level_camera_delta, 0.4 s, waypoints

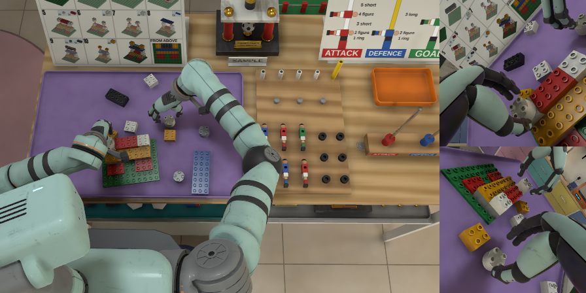R -145 1093 496, 0 100 0, -97 0 -22, 44, tips 13 11 104, 20 68 105, 5 67 105. L -305 1072 413, -4 100 0, 11 1 -99, 40, tips 12 -13 104, 21 -64 105, 5 -66 105. Base. Camera 1949, 0 94 35, 100 0 0

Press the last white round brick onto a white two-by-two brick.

R500500500500500500501t500500500i500500500m500500500 L500488500500500500499t501499500i500500500m500500500 B500500500
